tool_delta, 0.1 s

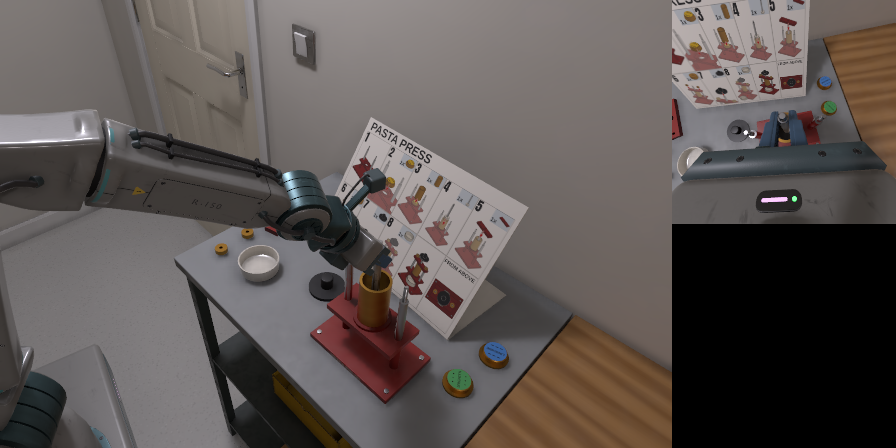R 78 532 548, 53 76 39, 59 0 -81, 13. Camera 1641, 1 65 76, 100 -2 0

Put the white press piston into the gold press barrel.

R490500510500500500487
